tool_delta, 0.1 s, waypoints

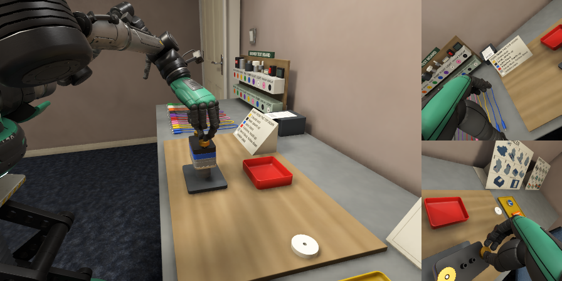R -22 203 531, 1 100 1, 76 -1 -65, 7, tips 15 36 125, 24 58 125, 6 58 125, -10 40 66, -21 39 60. L -171 98 846, 0 100 0, -98 0 -22, 96, tips 15 12 123, 21 -106 124, 4 -106 125, -12 -107 122, -28 -104 102. Camera 1165, -1 39 92, 100 3 0

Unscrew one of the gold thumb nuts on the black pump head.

R499501512500499477501t500500500i501500500m500500500r500500500l500500500 L500500499500500500500
